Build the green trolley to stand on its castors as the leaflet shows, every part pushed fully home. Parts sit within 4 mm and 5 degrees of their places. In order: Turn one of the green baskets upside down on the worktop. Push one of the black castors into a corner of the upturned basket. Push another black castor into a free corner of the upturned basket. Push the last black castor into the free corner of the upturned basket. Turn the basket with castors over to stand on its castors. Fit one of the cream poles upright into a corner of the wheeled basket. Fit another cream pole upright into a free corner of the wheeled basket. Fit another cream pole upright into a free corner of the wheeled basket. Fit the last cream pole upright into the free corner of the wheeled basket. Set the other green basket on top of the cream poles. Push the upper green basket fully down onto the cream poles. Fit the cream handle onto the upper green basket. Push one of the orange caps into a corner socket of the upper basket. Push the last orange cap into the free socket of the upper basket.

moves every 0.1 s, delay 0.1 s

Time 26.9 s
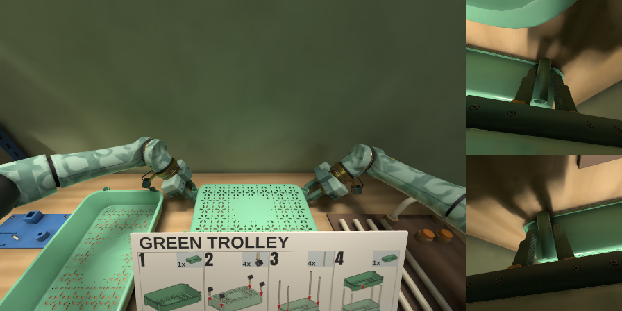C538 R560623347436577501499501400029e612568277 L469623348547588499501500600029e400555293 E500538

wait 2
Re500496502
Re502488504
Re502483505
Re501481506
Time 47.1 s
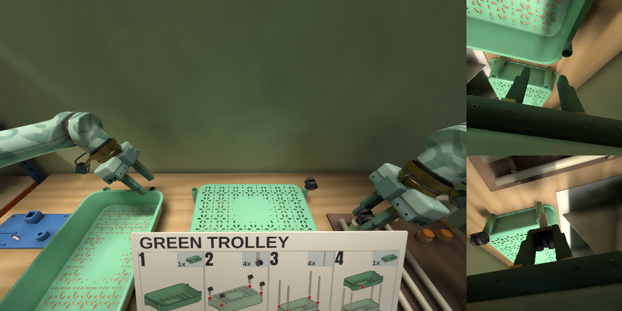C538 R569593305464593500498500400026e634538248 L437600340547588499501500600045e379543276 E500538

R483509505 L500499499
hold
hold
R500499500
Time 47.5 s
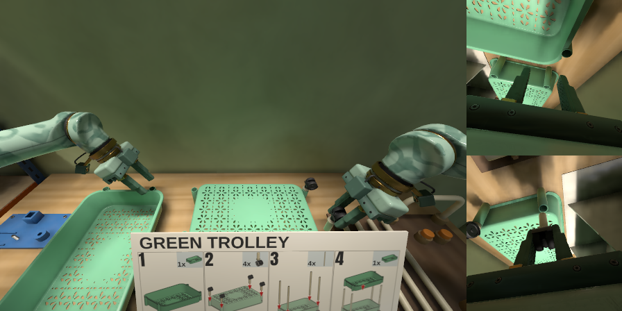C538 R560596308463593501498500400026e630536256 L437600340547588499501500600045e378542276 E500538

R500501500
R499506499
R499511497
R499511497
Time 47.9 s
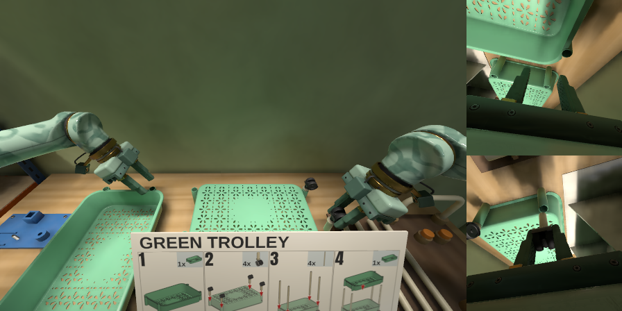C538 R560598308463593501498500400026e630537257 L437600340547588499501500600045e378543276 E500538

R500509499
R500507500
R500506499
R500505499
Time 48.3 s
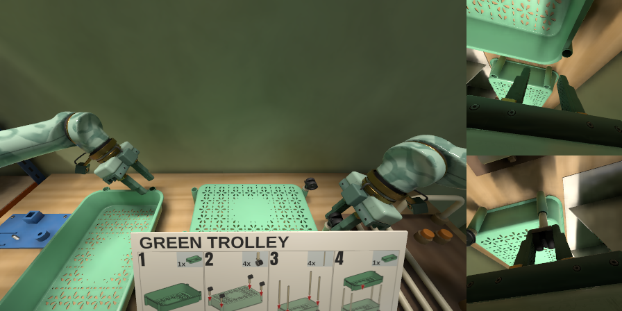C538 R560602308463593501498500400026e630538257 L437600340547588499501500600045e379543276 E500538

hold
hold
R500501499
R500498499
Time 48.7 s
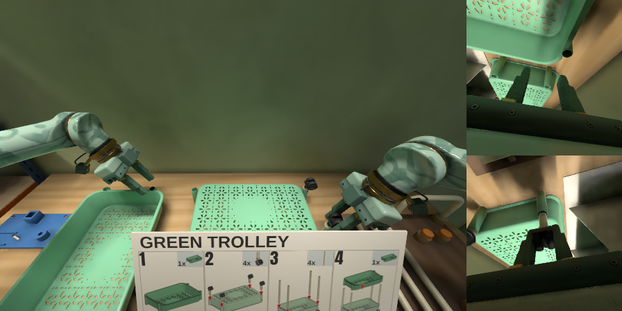C538 R560602308462593501498501400026e631538257 L437600340547588499501500600045e379543276 E500538

R500499500
R500501500
R500503499
R500504499
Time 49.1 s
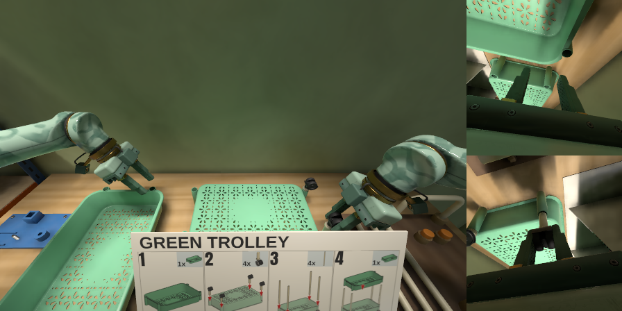C538 R560602308463593501498500400026e630538257 L437600340547588499501500600045e379543276 E500538

R500505499
hold
hold
R500498499
R500491499
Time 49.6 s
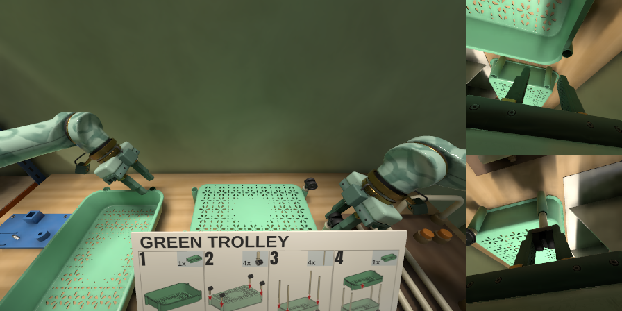C538 R560602308462593501498501400026e631538257 L437600340547588499501500600045e379543276 E500538

R500484500
R500483499
R500490499
R500497500
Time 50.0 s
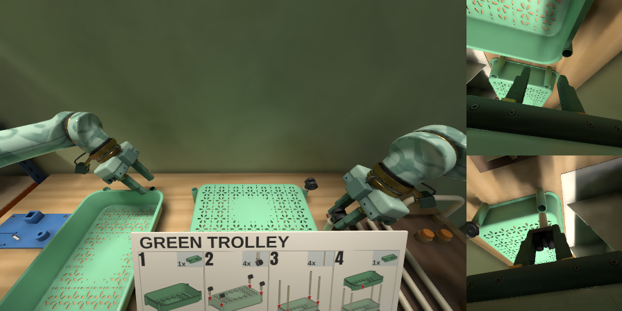C538 R560596308463593501498500400026e631536256 L437600340547588499501500600045e378543276 E500538

R500499500
hold
hold
hold
R500507499
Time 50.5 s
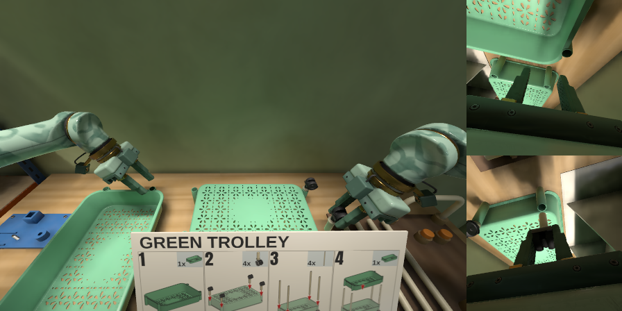C538 R560596308463593501498500400026e631536256 L437600340547588499501500600045e378543276 E500538

R500513499
R500513499
R500510500
R500509499
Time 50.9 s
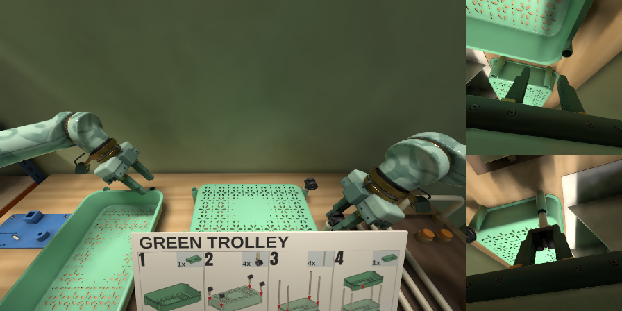C538 R560601308463593501498500400026e631538257 L437600340547588499501500600045e378543276 E500538

R500507499
hold
R500501500
hold
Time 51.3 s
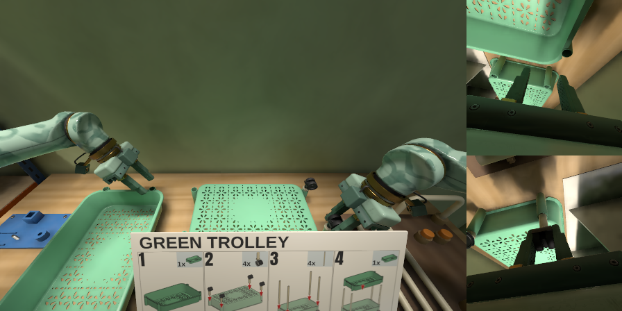C538 R560603308463593501498500400026e631539257 L437600340547588499501500600045e378543276 E500538

hold
R500506499
R500512499
R500515499e499501503
R500514500
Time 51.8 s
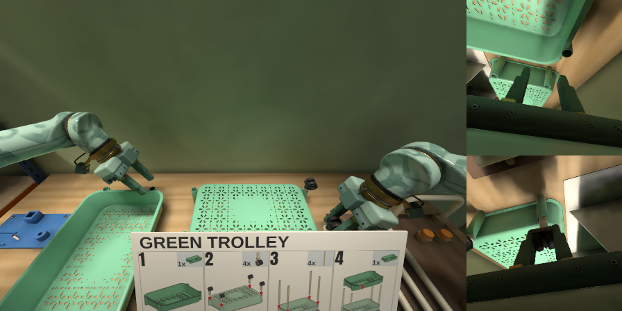C538 R560606308463593501498500400026e630539257 L437600340547588499501500600045e378543276 E500538

R500511500
R500508500
R500507499
R499506499
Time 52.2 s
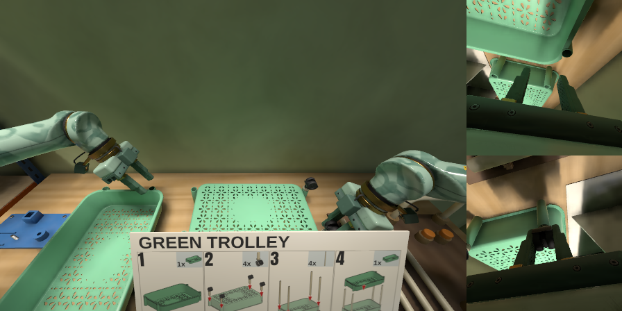C538 R560610308463593501498500400026e630540258 L436600340547588499501500600045e378542276 E500538

R498508500
R498510500
hold
hold
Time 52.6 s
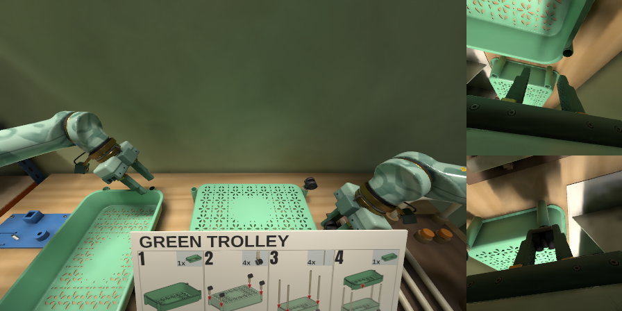C538 R560610308463593501498501400027e630540259 L437600340547588500501500600045e378542276 E500538

R499503499
R500499499500500500526
R500498499
hold
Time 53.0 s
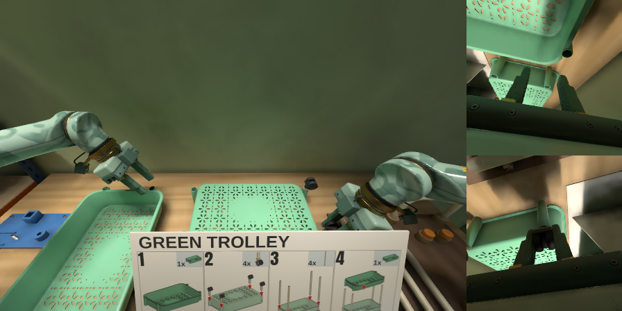C538 R560610307463593501498500400040e630540258 L437600340547588499501500600045e378542276 E500538

hold
R501497500
R503485500
R507471499500500500503
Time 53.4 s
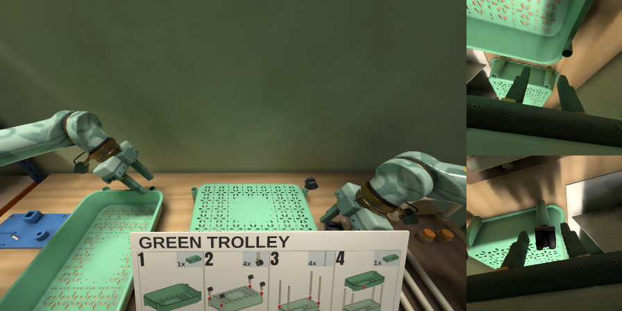C538 R560609307463593501498500400052e630539257 L436600340547588499501500600045e378542276 E500538

R516464495
R526464493
R538472497
R546481503
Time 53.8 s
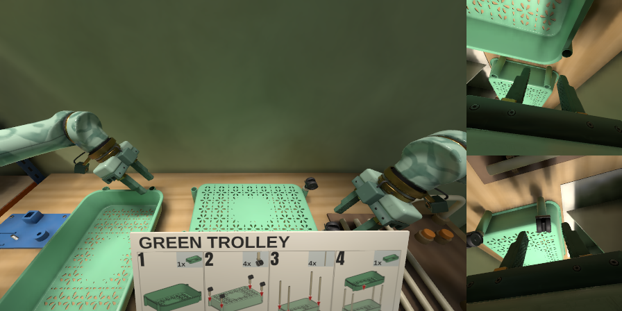C538 R567596306463593502498501400055e633538250 L437600340547588499501500600045e378542276 E500538

R550487504499500501500
R551489500
R551494488
R552500473500500500500
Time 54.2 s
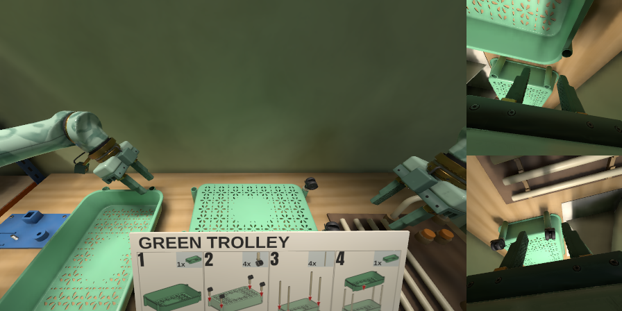C538 R587589307461592501498501400055e636540239 L436600340547588499501500600045e378542276 E500538

R552506453
R552512436500500501500
R551517424e488527424
R551520420e481519426
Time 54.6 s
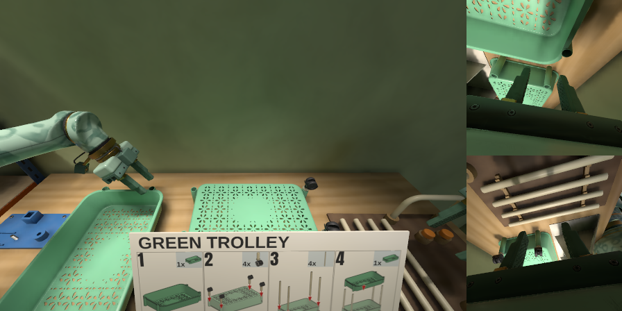C538 R609591288460592502497502400055e637549215 L436600340547588499501500600045e378542276 E500538

R548522430e480507441
R544523444498499500500e484498461
R536522462e490495477
R527519476e495497489
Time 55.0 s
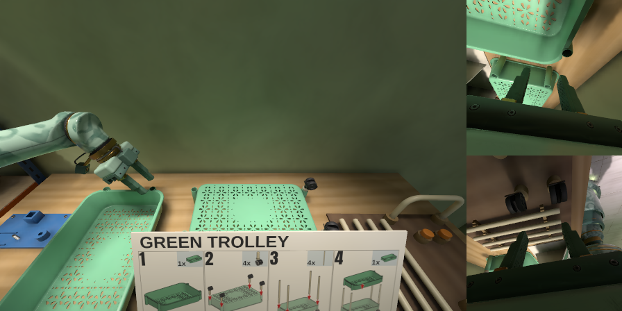C538 R629601260459591502498502400055e629555190 L437600340547588500501500600045e378543276 E500538

R515511488499500499500
hold
hold
hold
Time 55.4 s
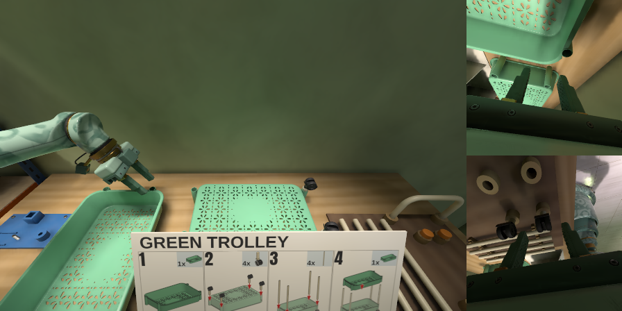C538 R636606253459591501498501400055e627554187 L437601340547588499501500600045e379543276 E500538

R497509500
R493518501
R491521501
R491520501
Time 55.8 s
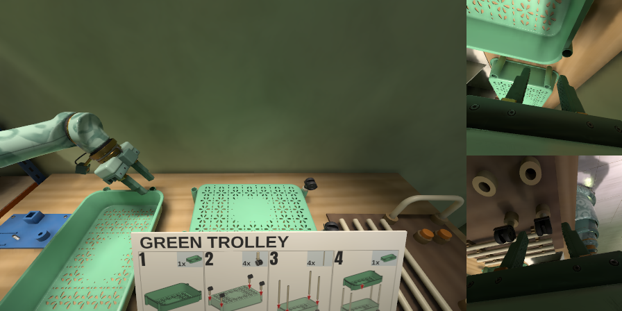C538 R634611254460591501498500400055e627556187 L437600340547588499501500600045e378543276 E500538

R492518500
R493514499e497509498
R496508499
hold
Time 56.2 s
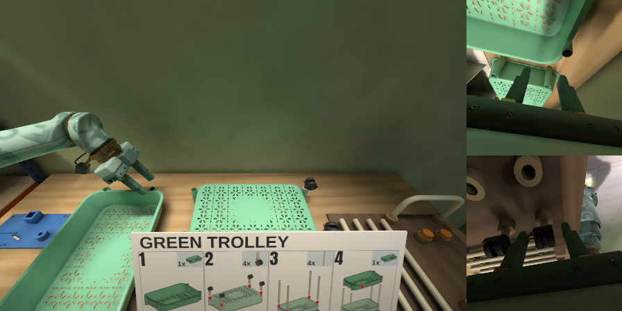C538 R631618254460591501498500400055e626558187 L437600340547588499501500600045e378543276 E500538

hold
R500499500500500500460
R500499500500500500460
R500500500500500500460
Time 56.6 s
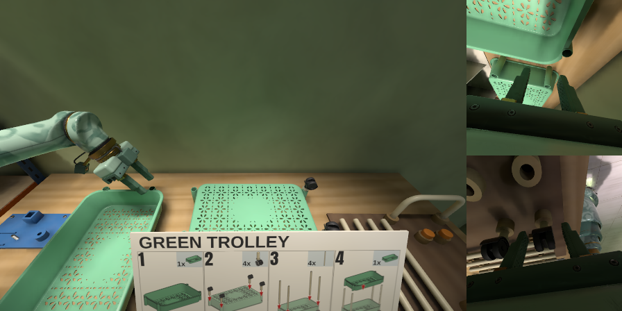C538 R631618254460591501498500400048e626559187 L436600340547588499501500600045e378542276 E500538

R500500499500500500490
R500500499500500500490
R500500500500500500490
R500500500
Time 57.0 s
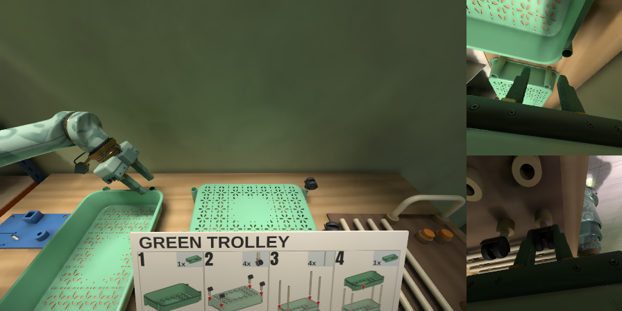C538 R631618253460591501498500400026e626559187 L437600340547588499501500600045e378542276 E500538

hold
hold
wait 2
R500487500
R499472500
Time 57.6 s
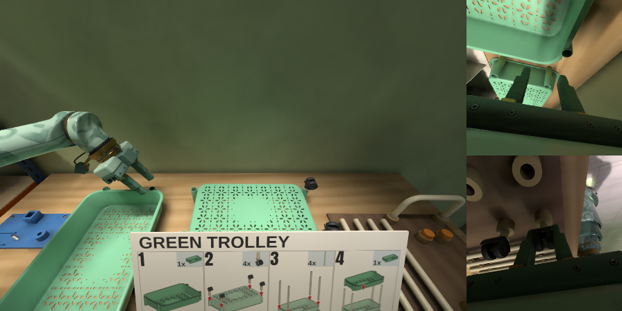C538 R631618254460591501498500400026e626559187 L437600340547588499501500600045e378542276 E500538

R496459502e501489498
R492452505e502489501
R487447510e505487505
R480446515e508488512
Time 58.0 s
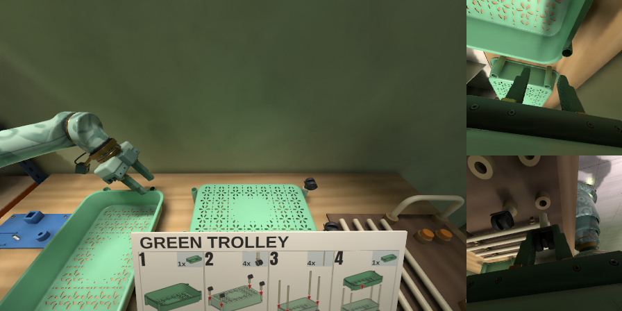C538 R630602255460592502498501400026e627555186 L437600340547588500501500600045e379543276 E500538

R467454524500501501500e511495522
R454466532500503501500e513503530
R447477537500503500500e513504538
R444485539500503500500e514501544
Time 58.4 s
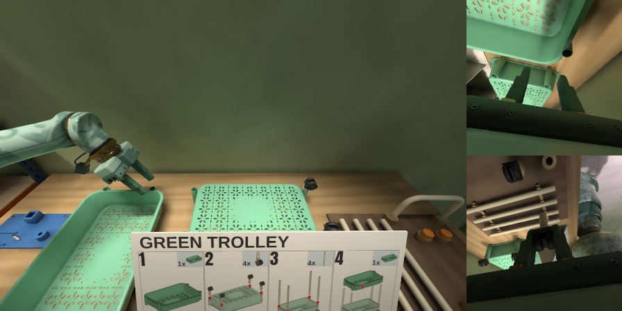C538 R617583265460592502496500400026e631552194 L437600340547588499501500600045e378543276 E500538

R443488540500503501500e512496550
R443489540501503501500
R443489539501504500500
R442491538501504500500
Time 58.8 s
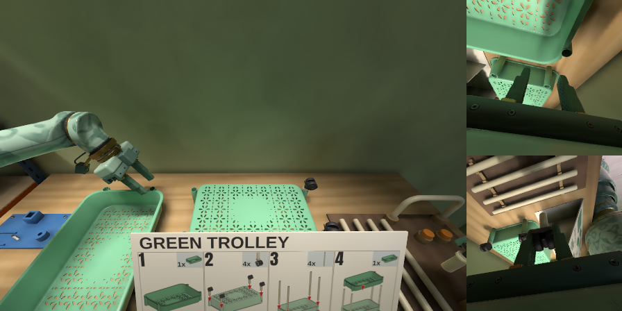C538 R593578282461592503492500400026e637550215 L436600340547588500501500600045e378542276 E500538

R442492538501504501500
R442494536501503501500
R443496534501503501500
R443498533501504501500e477474557
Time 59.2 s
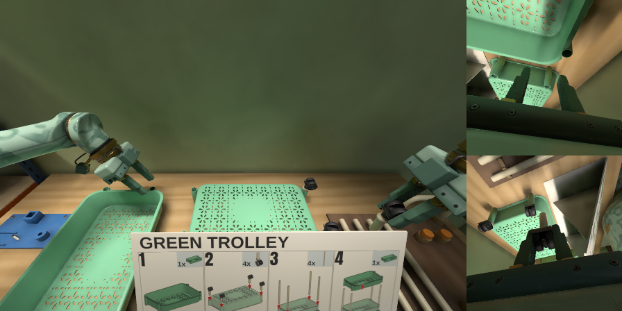C538 R566575300463593505486500401026e633534248 L437600340547588499501500600045e378543276 E500538

R442500531501504501500
R443502530501504501500
R443504528501503501500
R443505527501503500500
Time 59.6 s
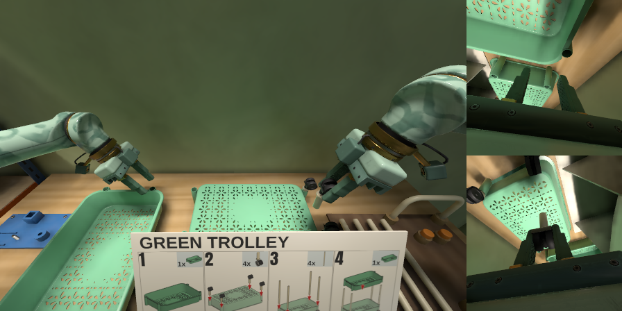C538 R542575313463593507481500402026e620526271 L437600340547588499501500600045e379543276 E500538

R442507526501504500500
R442509525501504501500e451495540
R443510524501503501500
R444510523501503500500
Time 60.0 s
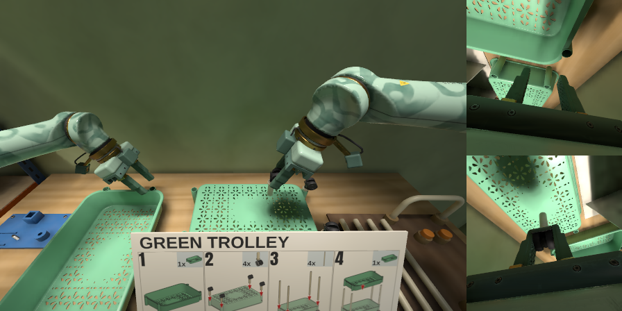C538 R521578323464593508477500403026e605524285 L437600340547588499501500600045e379543276 E500538

R443510523501504500500
R442510523501504500500
R443509524501504500500
R444509524501503500500
